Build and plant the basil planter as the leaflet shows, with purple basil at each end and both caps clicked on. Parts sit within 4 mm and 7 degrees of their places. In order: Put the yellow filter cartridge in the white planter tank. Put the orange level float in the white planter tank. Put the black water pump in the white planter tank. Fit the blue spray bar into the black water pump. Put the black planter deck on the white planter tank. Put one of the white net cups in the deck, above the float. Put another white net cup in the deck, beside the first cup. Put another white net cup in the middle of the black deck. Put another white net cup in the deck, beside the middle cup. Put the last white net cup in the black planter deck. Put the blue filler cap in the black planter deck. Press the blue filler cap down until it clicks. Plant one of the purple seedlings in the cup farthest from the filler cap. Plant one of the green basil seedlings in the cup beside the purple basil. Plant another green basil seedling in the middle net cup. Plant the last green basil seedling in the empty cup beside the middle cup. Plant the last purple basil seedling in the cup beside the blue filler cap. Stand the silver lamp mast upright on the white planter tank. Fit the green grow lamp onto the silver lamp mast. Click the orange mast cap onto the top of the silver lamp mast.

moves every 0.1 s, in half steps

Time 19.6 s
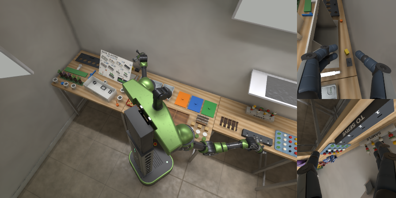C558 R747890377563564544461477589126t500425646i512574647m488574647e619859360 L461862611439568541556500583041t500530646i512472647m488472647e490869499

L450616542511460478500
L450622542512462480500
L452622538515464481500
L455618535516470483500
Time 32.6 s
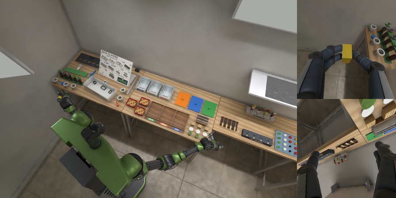C558 R651890388546564561436477573126t500425646i512574647m488574647e535859332 L289862481427560533538495592014t500516645i512484646m488485646e370881396

hold
hold
L513500504500506500500
L532500515500516500500
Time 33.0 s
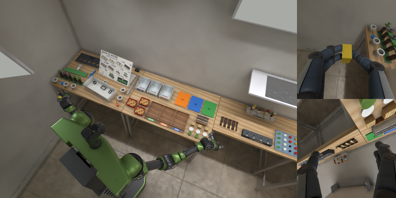C558 R651890388546564561436477573126t500425646i512574647m488574647e535859332 L289862481427560534538495592014t500516645i512484646m488485646e371881396

L559500531500528500500
L579502540500538500500
L595502550500544500500
L602504553500548500500
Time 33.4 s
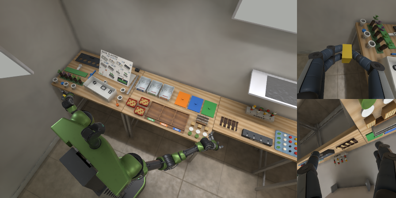C558 R651890388546564561436477573126t500425646i512574647m488574647e535859332 L300863487434560546554495584014t500516645i512484646m488485646e373882395

L605506556498552501500
L607508555498552501500
L608510557500552500500
L608512557499552498500
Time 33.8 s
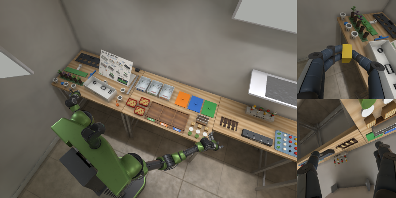C558 R651890388546564561436477573126t500425646i512574647m488574647e535859332 L317864496449560561575496566014t500516645i512484646m488485646e375882396

L606512558500552500500
L606514558500552500500
L606514558500554500500
L606516558500554500500
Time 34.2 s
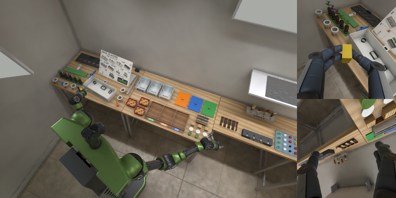C558 R651890388546564561436477573126t500425646i512574647m488574647e535859332 L335866506468560573590497543014t500516645i512484646m488485646e376882398

L604518557500552500500
L604522557500552500500
L604526557500552500500
L604528557500552500500
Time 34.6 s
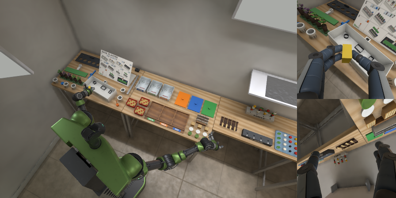C558 R651890388546564561436477573126t500425646i512574647m488574647e535859332 L352870516489560579599497516014t500516645i512484646m488485646e376881403

L604534557500552500500
L601538556500552500500
L598544555500552500500
L595548554500552500500
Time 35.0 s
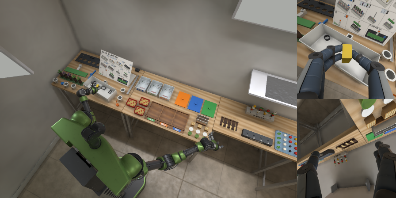C558 R651890388546564561436477573126t500425646i512574647m488574647e535859332 L369876525511560579599498488014t500516645i512484646m488485646e375878411

L592560552500552500500
L586570548500552500500
L571582542501550502500
L558588533501548502500
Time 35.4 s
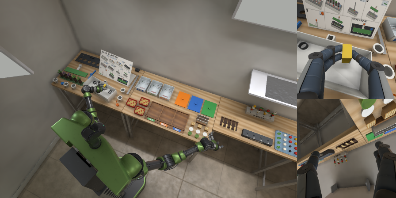C558 R651890388546564561436477573126t500425646i512574647m488574647e535859332 L384886533533560573592498460014t500516645i512484646m488485646e375874420

L538582521500540500500
L521570510500530500500
L507544501
hold
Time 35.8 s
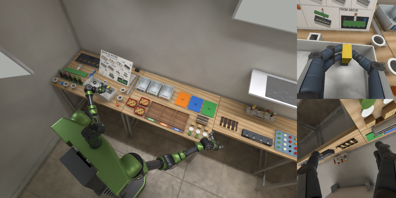C558 R651890388546564561436477573126t500425646i512574647m488574647e535859332 L389898536545560565583498444014t500516645i512484646m488485646e374870427

L501506497
hold
hold
hold
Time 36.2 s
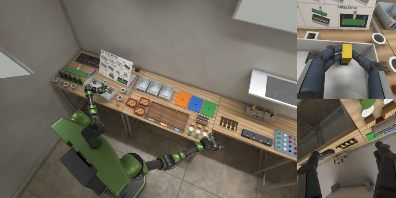C558 R651890388546564561436477573126t500425646i512574647m488574647e535859332 L389900536546561565582499443014t500516645i512484646m488485646e374869427

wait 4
L499498498
hold
hold
L498508501
L499518503500502500500
L499526503499502498500
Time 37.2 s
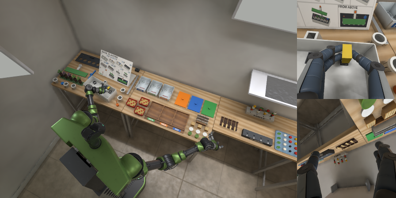C558 R651890388546564561436477573126t500425646i512574647m488574647e535859332 L389901536546561565582499443014t500516645i512484646m488485646e374869427

L499530503
L499530503499502498500
L499530503
L501526502
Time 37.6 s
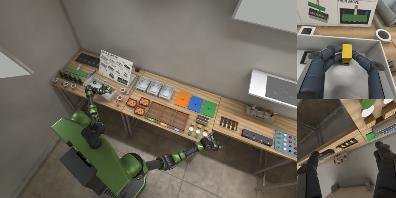C558 R651890388546564561436477573126t500425646i512574647m488574647e535859332 L389906537547561564581497442014t500516645i512484646m488485646e373868429

L500524500
L501522497
L499522498
L499516498
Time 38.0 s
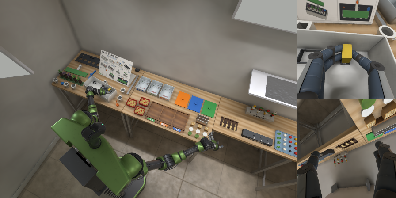C558 R651890388546564561436477573126t500425646i512574647m488574647e535859332 L389910537548560564581498442014t500516645i512484646m488485646e373868430

L499510498498500501500
L499508498
hold
hold
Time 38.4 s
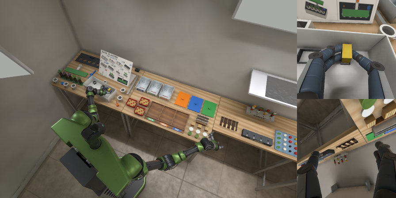C558 R651890387546564561436477573126t500425646i512574647m488574647e535859332 L389910537548561564581498442014t500516645i512484646m488485646e373867430

hold
L498510496t500481492i500519491m500518492
L498516496t500480491i500520490m500519491
L498522496
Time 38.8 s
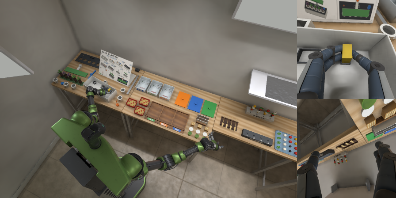C558 R651890387546564561436477573126t500425646i512574647m488574647e535859332 L389911537548561564581498442014t500516645i512485646m488485646e373867430

L499524498t500479491
L499526498
L499526498
hold
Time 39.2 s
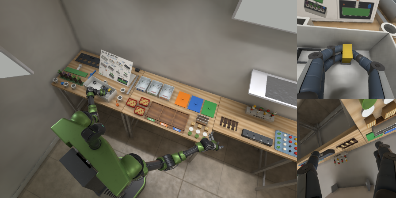C558 R652890387546564561436477573126t500425646i512574647m488574647e535859332 L389912537548560564581498442014t500516645i512485645m488486645e373867431

L499524498t500476488i500517493m500517493
L499510498
L498498496
L498496496
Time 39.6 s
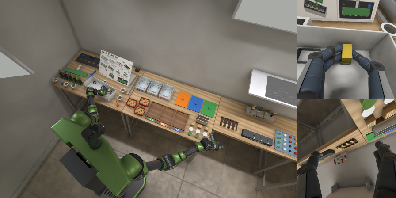C558 R652890387546564561436477573126t500425646i512574647m488574647e535859332 L389912537547561564581498442014t500516644i512485646m488485645e373867430

hold
hold
hold
hold
hold
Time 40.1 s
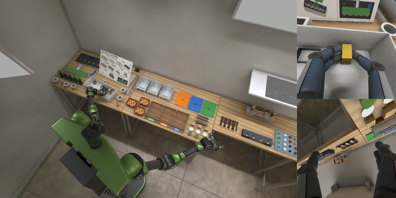C558 R651890388546564561436477573126t500425646i512574647m488574647e535859332 L389912537547561563581497442014t500516644i512484646m488485646e373867430

L499496498t500482492i500514495m500514495
Lt500494498i500505499m500505499
Lt500501500i500499500m500499500
L499494498t500502500i500498500m500498500
L499482498t500503500i500497500m500497500
L501464497502500499500t500503500i500496500m500496500
L503438489507500496500t500508500i500493500m500493500
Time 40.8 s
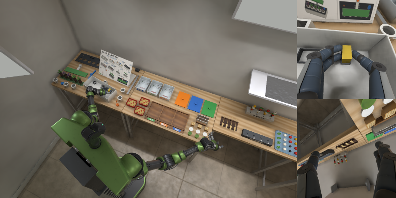C558 R651890388546564561436477573126t500425646i512574647m488574647e535859332 L389909537547561563581497442021t500520645i512481646m488481646e373867430

L509418478512498492500m500493500
L523408452519498488500
L540410425522498486500
L554422400526498484500i500499500
